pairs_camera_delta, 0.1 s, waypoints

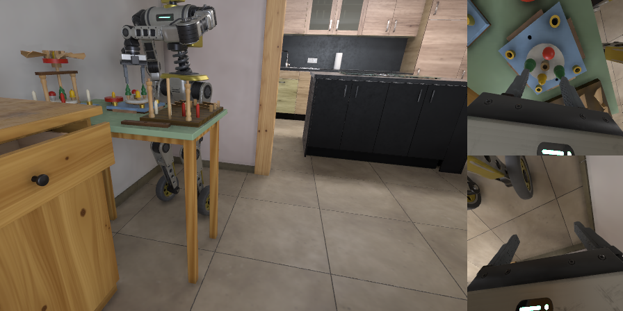R -525 -157 1928, 4 92 40, -91 -13 39, 110. L -472 -357 1218, -5 94 35, 85 -15 51, 62. Base. Camera 1032, 4 -93 -36

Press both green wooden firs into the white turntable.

R: position x=-1 y=+0 z=-1 | L: position x=+2 y=+11 z=+4 rotation rx=-0.3 ry=+0.7 rz=-0.2
